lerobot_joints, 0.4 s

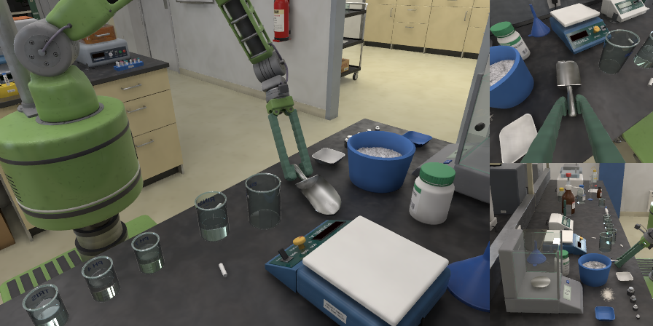R joints 27 55 98 -64 43 -41, 504 -443 25, -23 -57 -79, -93 37 0, 24. Torso joints 114. Camera -141 -1017 547, 54 68 -49, 76 -65 -7
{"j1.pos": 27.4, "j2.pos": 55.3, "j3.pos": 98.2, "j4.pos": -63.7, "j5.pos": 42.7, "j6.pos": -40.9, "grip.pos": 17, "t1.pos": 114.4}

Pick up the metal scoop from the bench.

{"j1.pos": 27.5, "j2.pos": 56.1, "j3.pos": 97.8, "j4.pos": -64.1, "j5.pos": 42.6, "j6.pos": -40.5, "grip.pos": 1, "t1.pos": 114.1}
